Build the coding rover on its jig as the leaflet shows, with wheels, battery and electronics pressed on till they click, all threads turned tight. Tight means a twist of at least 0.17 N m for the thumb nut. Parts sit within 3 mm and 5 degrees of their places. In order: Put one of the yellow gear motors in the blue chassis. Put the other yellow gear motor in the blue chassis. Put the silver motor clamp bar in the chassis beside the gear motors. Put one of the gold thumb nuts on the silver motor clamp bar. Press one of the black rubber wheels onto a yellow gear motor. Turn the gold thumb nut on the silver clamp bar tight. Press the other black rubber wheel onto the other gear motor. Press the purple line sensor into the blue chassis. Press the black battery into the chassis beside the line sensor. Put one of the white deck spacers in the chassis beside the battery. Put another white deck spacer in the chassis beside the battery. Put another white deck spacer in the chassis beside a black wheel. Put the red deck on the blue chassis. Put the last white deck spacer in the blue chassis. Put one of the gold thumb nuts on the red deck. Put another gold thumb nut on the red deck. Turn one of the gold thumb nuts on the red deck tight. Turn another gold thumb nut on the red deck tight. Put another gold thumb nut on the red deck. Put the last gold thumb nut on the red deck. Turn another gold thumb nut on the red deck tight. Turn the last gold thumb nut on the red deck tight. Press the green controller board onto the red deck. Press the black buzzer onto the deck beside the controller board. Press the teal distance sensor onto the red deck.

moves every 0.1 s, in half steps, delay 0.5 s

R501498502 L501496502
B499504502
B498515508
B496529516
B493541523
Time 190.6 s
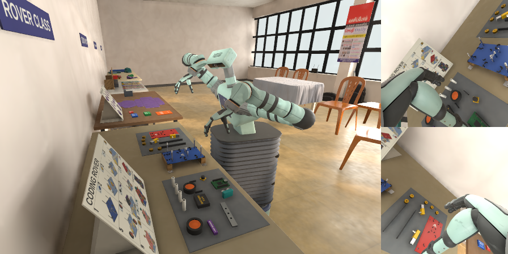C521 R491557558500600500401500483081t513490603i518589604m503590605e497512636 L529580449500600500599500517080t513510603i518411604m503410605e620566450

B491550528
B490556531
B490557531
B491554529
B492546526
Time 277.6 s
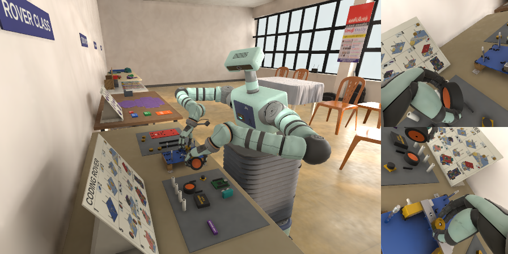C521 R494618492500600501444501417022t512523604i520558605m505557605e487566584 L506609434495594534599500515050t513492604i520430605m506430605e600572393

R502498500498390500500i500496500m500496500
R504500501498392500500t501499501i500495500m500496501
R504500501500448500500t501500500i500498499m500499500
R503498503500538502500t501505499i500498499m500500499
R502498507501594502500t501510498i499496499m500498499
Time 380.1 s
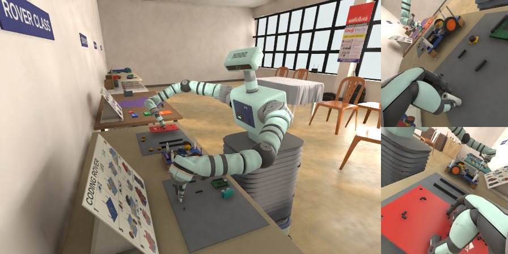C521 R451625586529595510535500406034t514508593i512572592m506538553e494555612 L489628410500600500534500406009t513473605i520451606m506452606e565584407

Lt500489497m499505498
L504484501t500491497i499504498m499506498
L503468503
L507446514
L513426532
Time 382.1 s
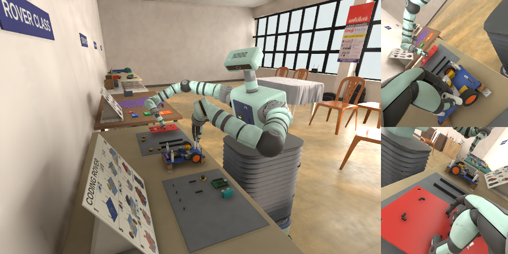C521 R451625586529595510535500406034t512510593i514574593m506538553e494555612 L510596475500600498534499406005t514471605i520453605m506453606e565571405

hold
hold
hold
hold
L502498499t499490497
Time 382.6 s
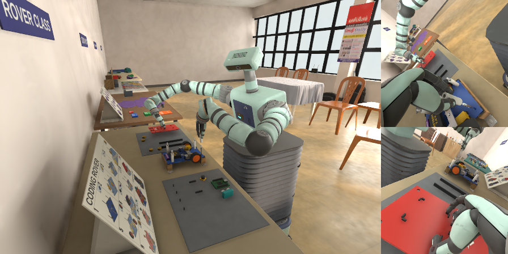C521 R451625586529595510535500406034t512510593i514574593m506538553e494555612 L514601486500600499534499406005t513471605i520453606m505453606e561574407

L500498498
hold
hold
Rt502518494 Li498504498
Lt499489497
L505502497501498502500m500506497
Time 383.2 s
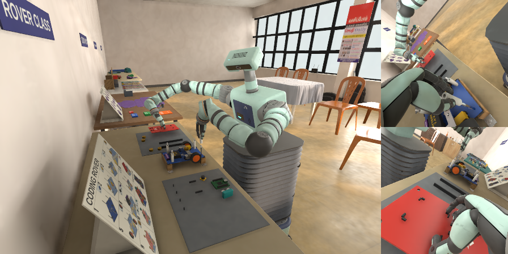C521 R451625586529595510535500406034t513510593i514574593m506538553e494555612 L513601486500600499534499406005t513471604i521453605m505453605e561574407

L510510494503498503500
L509512496503500503500
L502508499
L498506501
L499506504
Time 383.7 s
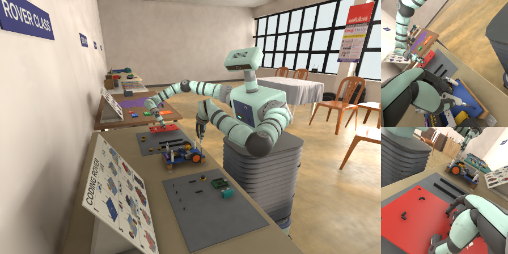C521 R451625586529595510535500406034t514510593i514573593m506538553e494555612 L513601486500600500535500406005t513471605i520453605m505453605e562575407

L501506502
L502506499
L505508497
L504510499
L502510499
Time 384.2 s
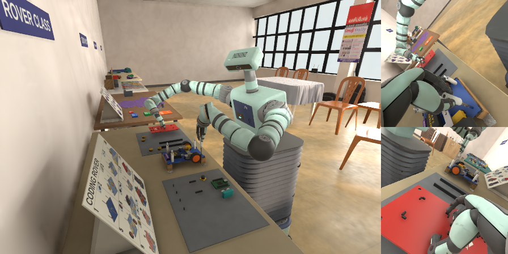C521 R451625586529595510535500406034t514510593i514573593m506538553e494555612 L514604486499600501535502406005t513471605i520453605m505453605e563577406

L502510499t499488496m499507497
L502508500
hold
Lt500488496i499505498
hold
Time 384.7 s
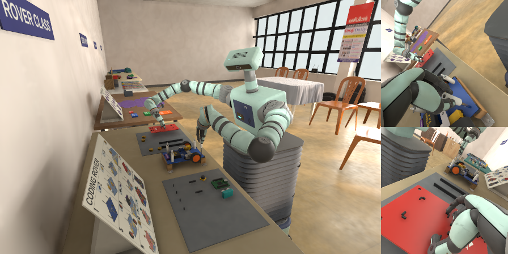C521 R451625586529595510535500406034t514510593i514573593m506538553e494555612 L514607486498600501535502406005t513471605i520453605m505453605e564579406

hold
L502502499
L502508499
L502520500
R505494497 L502530500
R510484484 L502534499
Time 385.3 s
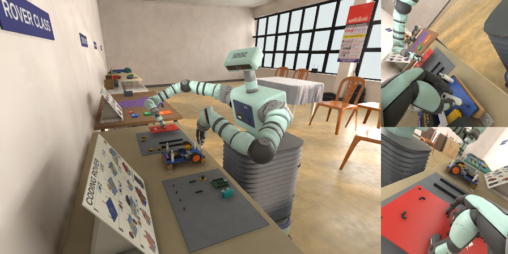C521 R451625586529595510535500406034t514510593i514573593m506538553e494555612 L514609486499600501535502406005t512471604i520453605m505453606e564580406

R517470465 L504532499
R528450435e502460492 L504524499
R541432409500498498500 L502514499t500491497i500504499m500506497
R546422394 L502502499t500497499i500501500m500502499
R548424386 Lt500501500i500499500m500499500
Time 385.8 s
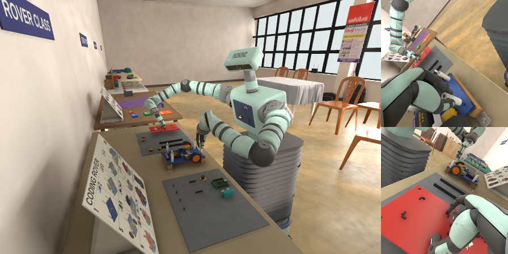C521 R452624585529595510535500406034t514510593i514573593m506538553e494554612 L514616486499600501535502406005t512471604i520453605m505453606e565585407

R549442384500500500500 L502496500t500501500i499499500m500498500
R549462384 L502492500t500502500i499498500m500498500
R549478384500500498500 L502482500t500502500i500497500m500498500
R551490385e481490434 L502470499t500506500i500494500m500493500
R551496385 L502448499502498500500t500510500i500488500m500488500
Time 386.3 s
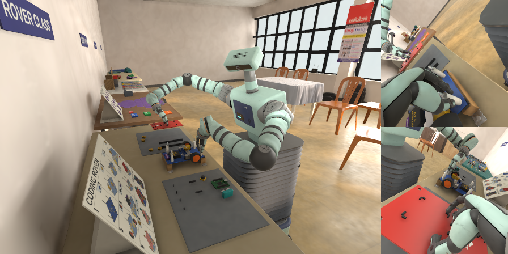C521 R462608560529595511536500407034t514510593i514573593m506538553e497541610 L514619486499600501535502406007t513472605i520452605m505452606e566587407

R551496383t501518494 L504426493502496500500t500501500i500498500m501497500
R551496385500500500500 L509422471500488500500t500503500i500495500m501496500
R548498386 L514430444498476500500t500506500i500493500m501493500
R548498388 L520454410498462500500t500513500i500486500m500486500
R546498396498500500500 L524474384499452498500t500512500i500488500
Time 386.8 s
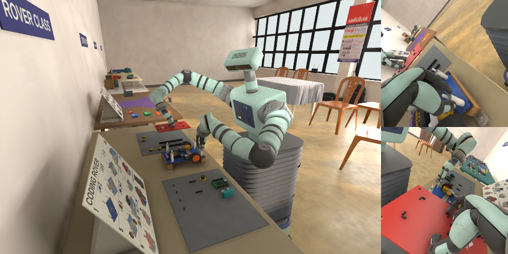C521 R475603528529595513536501407034t514510593i514573593m506538553e494536596 L514613486498600502535502407019t512477605i520446605m505445606e565583406

R535504422 L527488373500448498500
R522510452 L527496373499448498500
R509518480 L523498380497450497500
R503520497 L521498390499452498500
L516504417498464500500
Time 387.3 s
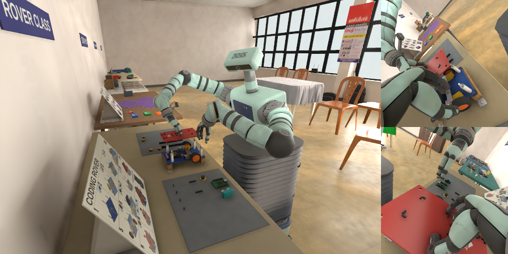C521 R487603497530594514536502407034t516510593i514573593m506538553e492536574 L517598466499600501560501420043t512488605i520432605m505432606e583567397

R501500502 L512510449498478500500
L508508477498490500500
R501498502 L503500495
hold
hold
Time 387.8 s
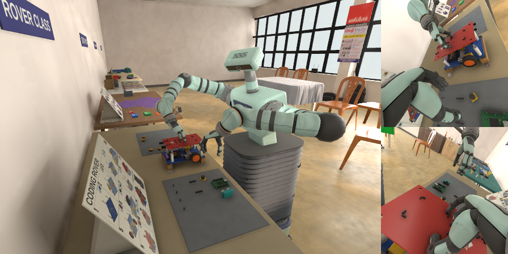C521 R490607490530595513536501407034t516510593i514573593m506538553e492540568 L523598435500600500589500454049t512492605i520430605m505429606e612551397

L501498502
hold
R501496504
R501496506
R501496506
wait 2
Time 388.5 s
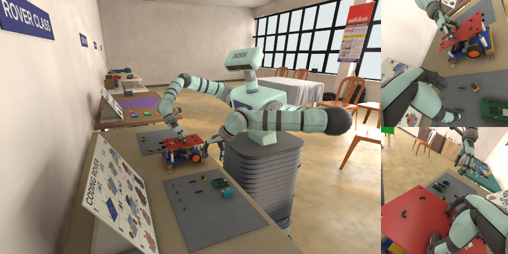C521 R490608490530595513536501407034t516510593i514573593m506538553e492540568 L524600431500600500591500458050t512492605i520430605m505429606e614550397

R499508506498500501500
R496518509496500501500
R497516505
R500508500
R502504499
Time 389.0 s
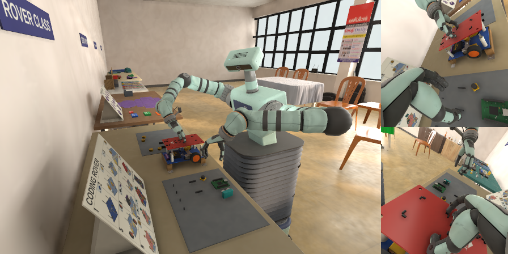C521 R490608491530595513536501407034t516510593i514573593m506538553e491540569 L524600431500600500591500458050t512492605i520430605m505429606e614550397

R502502499
R502504500
R501508504
R501508504
R501508502
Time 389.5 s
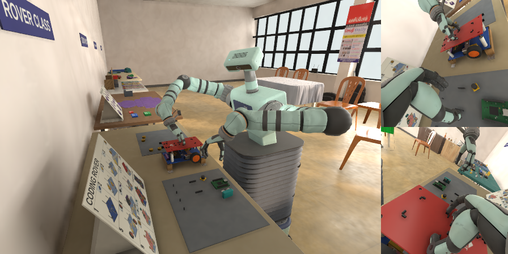C521 R489612491530595511536500407034t516510593i514573593m506538553e490543569 L524600431500600500591500458050t512492605i520430605m505429606e614550397

R501508502
R503508503
R503504503
Rt498518493i502477493
hold
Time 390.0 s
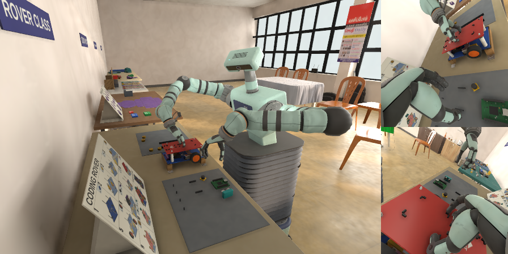C521 R489615491530595511536500407034t516510593i514573593m506538553e490544569 L524600431500600500591500458050t512492605i520430605m505429606e614550397

L501496502
Rt498514496i501482496
R501498502t499505499i500493499
R501496502t500499500i500500501
R501494502t499498500i501501502
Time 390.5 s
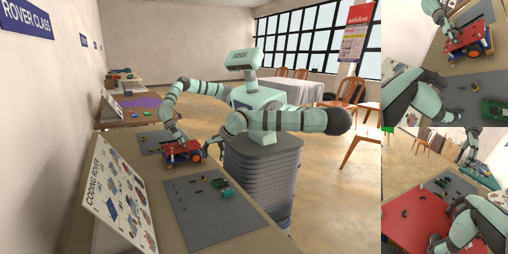C521 R489616491529595511536499407034t516510593i514573593m506538553e490545569 L524600431500600500591500458050t512492605i520430605m505429606e614550397

Rt499497500i501503503
R501494502t500496501i500504504
R501492502t500493504i500506507m500500501
R501482502t499494505i499502505m500499504
R501468502t498497503i499499501m500500505
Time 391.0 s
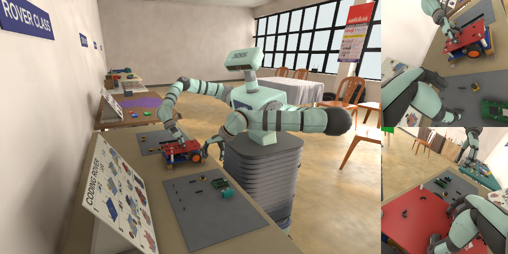C521 R489616491529595511536500407034t516509593i513574594m506538553e490545569 L524600431500600500591500458050t512492605i520430605m505429606e614550397

R501450502i500496498m500500505
R501442502t499501500m499500505
R503462503i500499499
R503488503m500499503
Rt499500500m500499502
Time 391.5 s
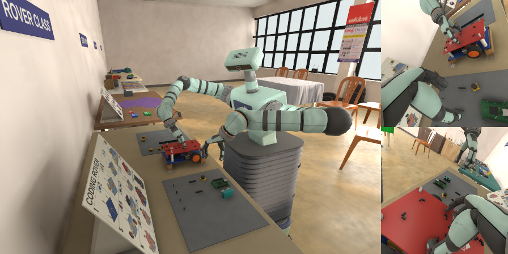C521 R489612491529595511536500407044t514502598i513579601m506537556e490543569 L524600431500600500591500458050t512492605i520430605m505429606e614550397

hold
hold
hold
Rt500499501i500501501m500500501
Rt500497503i501504504m500501510
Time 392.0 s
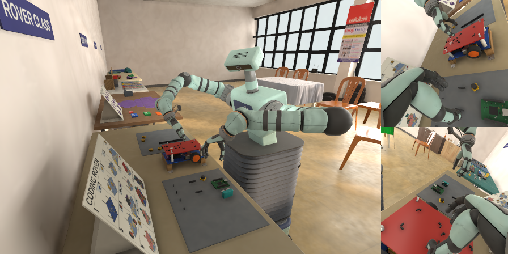C521 R489604491529595511536500407041t513503598i513576599m505537562e492538570 L524600431500600500591500458050t512492605i520430605m505429606e614550397

Rt502492505i504508505m499509527
Rt502489505i505508505m499533540
Rt502491503i505506503m500550533
Rt499496501i504502501m501541517
Rt498498500i503502500m501527503
Rm501511499
hold
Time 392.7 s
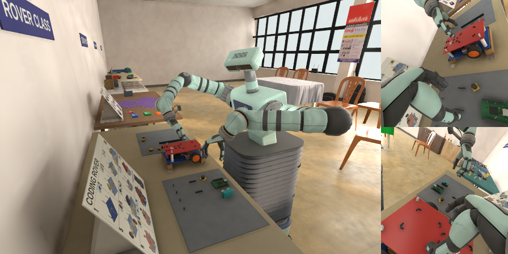C521 R489604491529595511536500407051t513497602i515583603m504539580e492539570 L524600431500600500591500458050t512492605i520430605m505429606e614550397

Ri500501500
hold
R494492509500500502500t500510501i500495501m500494500
R483480520497498505500t500515501i500489501m500488500
R464474539496492509500t500515501i500488500m500488500e502488519
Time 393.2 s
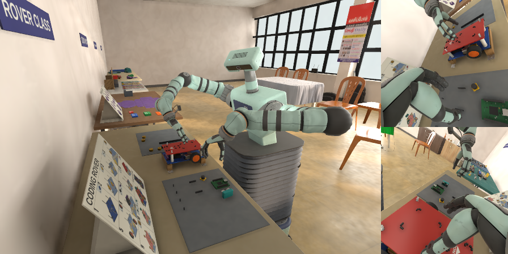C521 R489604491529595511536500407081t513490603i520589604m505588605e492539570 L524600431500600500591500458050t512492605i520430605m505429606e614550397

R440476560494488515500t500512500m500488500
R422498574491484518500t500512500i500493499m500488500
R414532582491482520500t500506500i500490500m500488500
R411560585491484520500t500506500i500489500m500495500
R414574582489484518500i500495500m500495500
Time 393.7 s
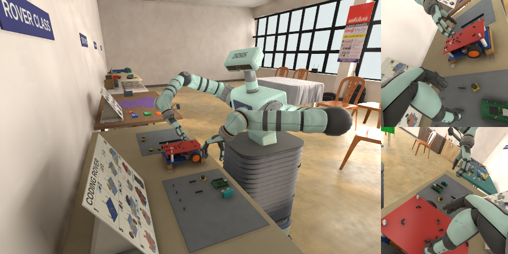C521 R484601495525596510539500408064t513503605i520578606m505579605e492536573 L524600431500600500591500458050t512492605i520430605m505429606e614550397

R427576571492484517500t500499500i500500499m500499500
R448574553495488513500t500504500i500499500m500496500
R472562530496494509500t500501500i500498500m500498500
R491540512t500503500
R499520504t501508499i500495500m500496499
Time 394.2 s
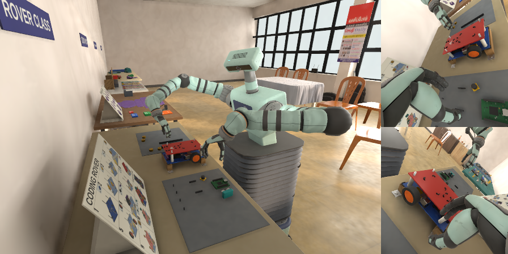C521 R460612516507600503553499415040t513513605i520565605m505567605e489546584 L524600431500600500591500458050t512492605i520430605m505429606e614550397

Rt500501500i500499500m500501500
Rt500499500m500501500
hold
hold
hold
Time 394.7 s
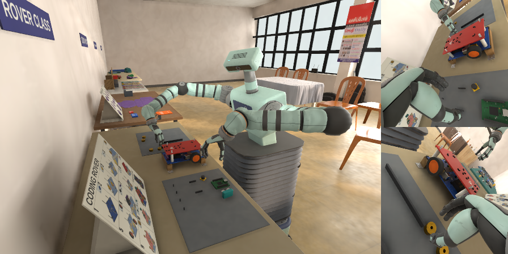C521 R452627524500600500558500418035t513516604i520563605m505563605e487556585 L524600432500600500591500458050t512492605i520430605m505429606e614549397

Rt500499500
R504498499
hold
hold
R501496502
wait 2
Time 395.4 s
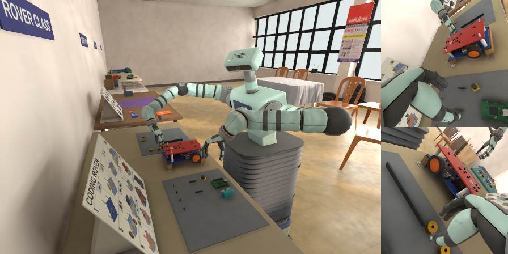C521 R452627524500600500557500418036t513515604i520563605m505564605e487556585 L524600432500600500591500458050t512492605i520430605m505429606e614550397

R502502500
R504510501
R504522501
R502528500
R501524502
R501514502t500503500i500498500m500498500
R504506501t500505500i500495500m500495500
hold
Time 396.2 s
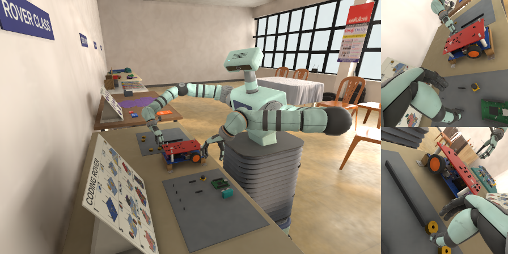C521 R452629523500600500557500418036t513515604i520563605m505564605e487558585 L524600431500600500591500458050t512492605i520430605m505429606e614550397

Rt500504500i500496500m500495500
Rt500504500i500496500m500495500
Rt500504500i500496500m500495500
Rt500504500i500496500m500495500
Rt500505500i500496500m500495500
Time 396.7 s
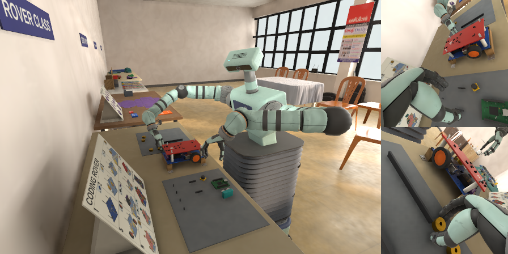C521 R452635523500600500557500418030t513518604i520560605m505561605e487560584 L524600432500600500591500458050t512492605i520430605m505429606e614550397

Rt500500499i500495500m500501500
Rt500503499i500499500m500499499
Rt500509498i499498499m500497498
Rt501512497i499497498m500495498
R501496502t501509498i499497499m500496499
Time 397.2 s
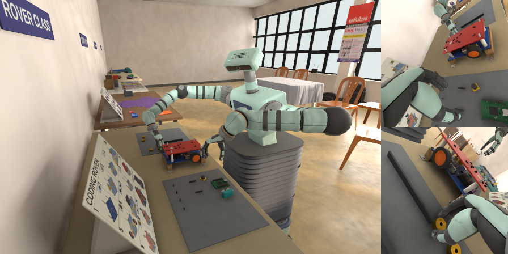C521 R452635523500600500557500418021t513522605i520555605m505554605e487560584 L524600432500600500591500458050t512492605i520430605m505429606e614550397

R501486502t501509498i499496499m500495499
R504472501
R508452494
R511434482498500500500i500496499
R523422456e506456477
